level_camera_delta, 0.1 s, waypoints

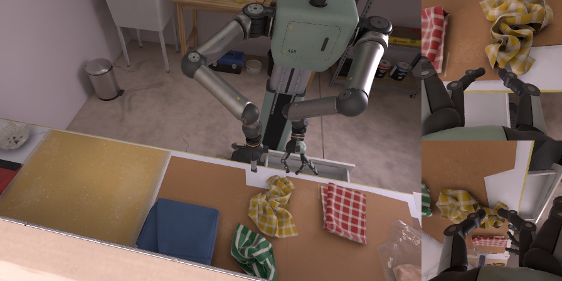R 205 994 619, 18 97 -13, 24 8 97, 21, tips 0 -20 145, 23 102 129, 0 18 146, -23 102 129. L 391 1065 638, -10 70 -71, -95 15 28, 24, tips 0 22 145, 23 -103 129, 0 -20 147, -23 -103 129. Base. Camera 1979, 0 79 61, 100 -1 0

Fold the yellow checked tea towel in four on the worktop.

R501500500500499501499t500500500i500500500m500500500 L499504494500500500491t500497500i500500500m500504499r500501501 B500501500
